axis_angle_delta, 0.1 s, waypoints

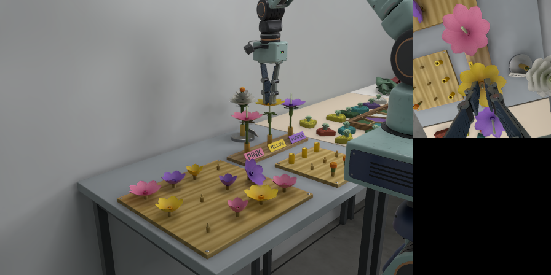R 574 -188 172, 0 0 -100, 100 0 0, 13. Base. Camera -254 817 475, 71 -62 -32, -67 -75 -4

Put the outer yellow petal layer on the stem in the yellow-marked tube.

position: -0.3 -0.1 -2.4; rotation: -0.29 -0.94 -0.18 0.1; gripper: 1.0
base: 0.0 0.0 0.0
